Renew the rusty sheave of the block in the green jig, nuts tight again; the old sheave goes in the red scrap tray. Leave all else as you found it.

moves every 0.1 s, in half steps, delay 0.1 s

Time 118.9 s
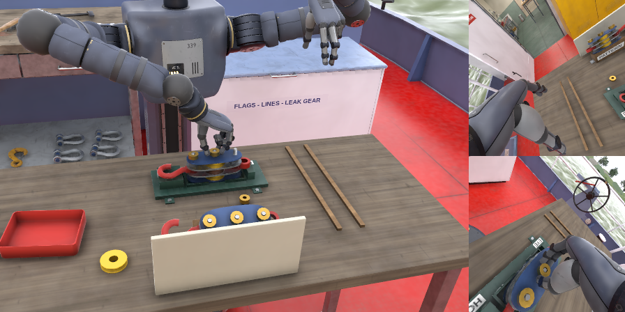C532 R491657505500600500588500548022t515527625i524563626m507564627r490540566l479539559e398579492 L554599532500600500465500594096t515512623i523394624m506394625r490460566l479461560e594592605

Rt501513497i499497498m499493498r500501498l500500498
Rt501514497i499496498m499493498r500500497
Rr500500497l501500497
R500500500500482500500t500512497r500500497
R500500500500450500500m500493497r500500497l501501498
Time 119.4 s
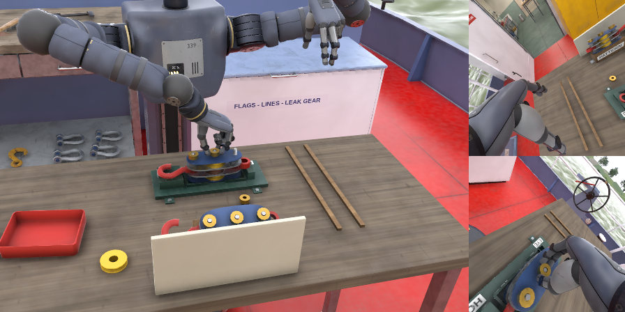C532 R491658505500600500587500549019t516529625i524562625m506563626r490540563l479540557e398579492 L554599532500600500465500594096t515512623i523394624m506394625r490460566l479461560e594592605

R500500500500422500500r500500497l500500498
R500500500500404500500
R502500500500396500500t500513496i499494498m500492497r500500497l500500498
R502500502500394500500t500515496l500501498
R502500502500394500500t499516495i499493498m500491497r500501497l500501498
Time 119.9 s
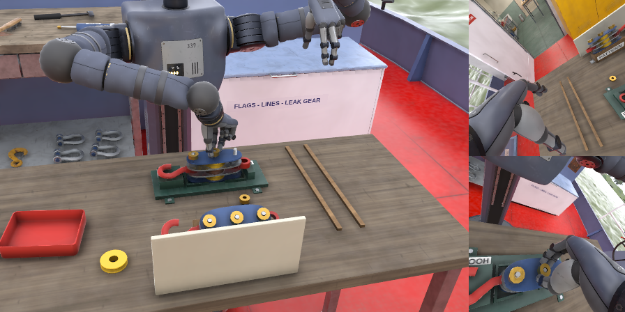C532 R491658505500600500526500596019t516529625i524562625m506563626r490540559l479540554e409593486 L554599532500600500465500594096t515512623i523394624m506394625r490460566l479461560e594592605

R502500502500394500500m500492497l500501498e595510512
R502500502498394502500
R502500504498394502500i499494498r500501499l500501499
R502500504498392502500
R502500504500392500500e561478528
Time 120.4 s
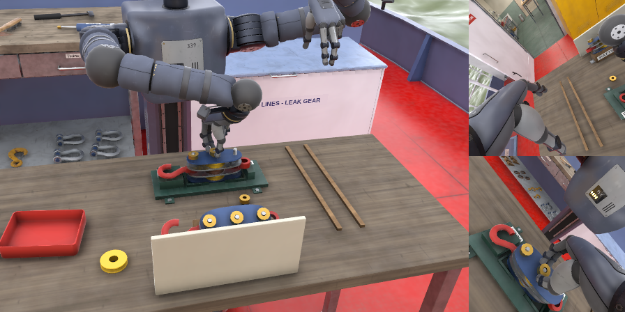C532 R491658505500600500435500576019t516528625i524561625m507562626r490541557l478542551e432596489 L554599532500600500465500594096t515512623i523394624m506394625r490460566l479461560e594592605

R502500504498394500500r499501499e552454533
R500500506498394500500e535468524
R500500506498392500500
R500500504500392500500
R500500504498394500500e498470508
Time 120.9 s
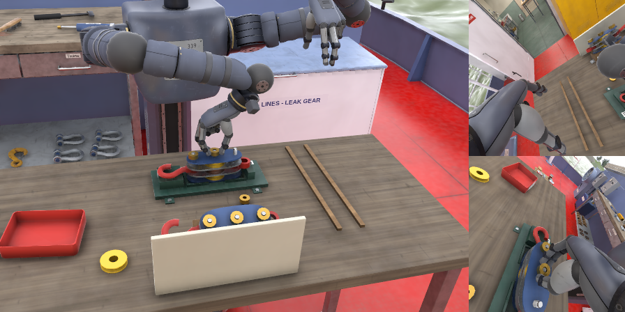C532 R491658505500600500401500489019t517529624i524562625m507562626r490542556l478542551e443590495 L555599532500600500465500594096t515512623i523394624m506394625r490460566l479461560e594592605

R500500504498394500500t497516495r500501500e489442515
R498500504498392500500
R498500504500392500500e460458502
R496500504500392500500
R496500504500392500500e429492478
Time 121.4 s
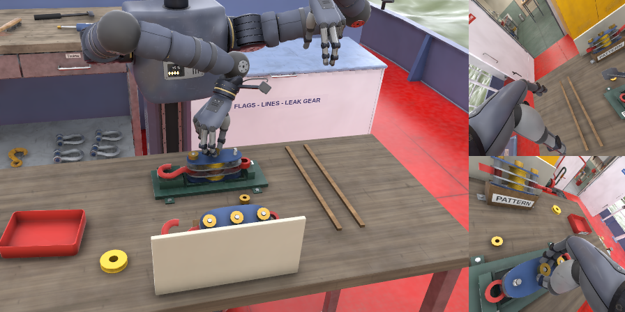C532 R492657505500600500453500412019t516529624i524562625m507563626r490543556l478542551e438580497 L555599532500600500465500594096t515512623i523394624m506394625r490460566l479461560e594592606

R496500504500394498500
R496500502500394498500
R496500502500392498500
R496500502500392500500
R496500502500394500500
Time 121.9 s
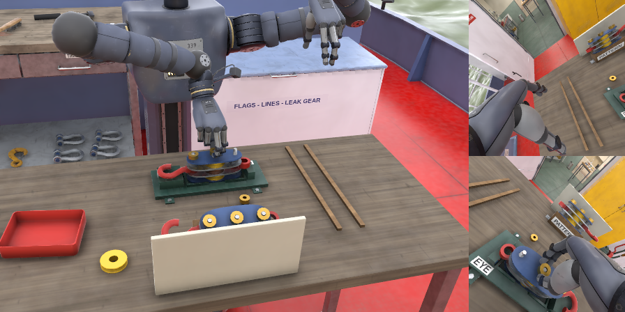C532 R492657505500600500547500412019t516529624i524562625m507563626r490543556l478542551e416580491 L554599532500600500465500594096t515512623i523394624m506394625r490460566l479461560e594592606

R496500502502398498500e400514500
R496500500502416498500
R496498500500454498500
hold
hold
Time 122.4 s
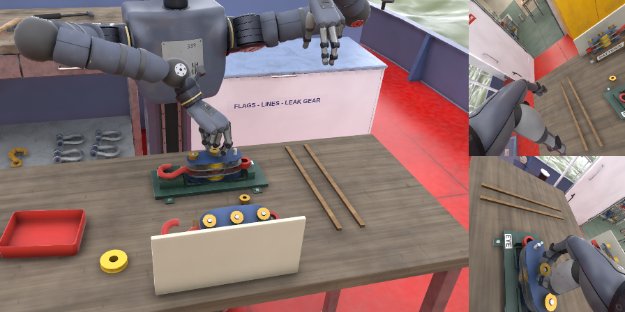C532 R491657505500600499592500460019t516529624i524562625m507564626r490543556l478542551e396583490 L554599532500600500465500594096t515512623i523394624m506394625r490460566l479461560e594592605

hold
Rt499509498i499496499m500494498
R498500500502504498500t500501500i500499500m500499500
R498500500502512498500t500499500i500501500m500501500
R496500500500524500500t500498500i500503500m500503500
R498500502500548500500t500497500i500504500m500504500
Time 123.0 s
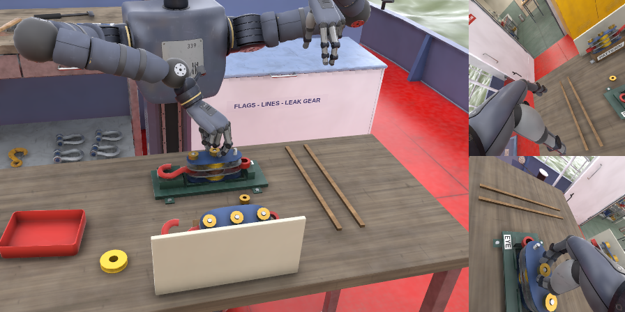C532 R491657505500600500590500457021t516528625i524563625m507565626r490543556l478542551e396583490 L554599532500600500465500594096t515512623i523394624m506394625r490460566l479461560e594592605

R500500502500574500500t500496500i500505500m500505500r500499501l500499501
R500500502500594500500i500504500m499504499r500500503l500500503e594478505
R502500502500606500500t499499500m499502499r500499504l501498505
R502500500500612500500r500498507l500499503
R500500500500612502500m500499500l501498504e609496520
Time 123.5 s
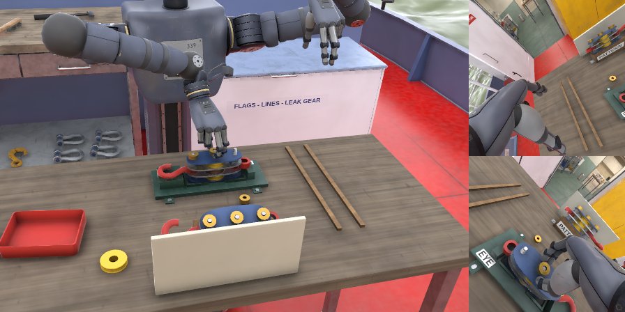C532 R491657505501600500541500409031t516524624i524569625m506570625r490542559l478541554e414580491 L554599532500600500465500594096t515512623i523394624m506394625r490460566l479461560e594592605

R500500500500612502500r500499505l501499504
R500500502500612502500r500500502l501499503
R500502502500612502500r500500501l500500502e571508522
R500500500500612500500r500500501l500500501
R500498500500612500500e536534502
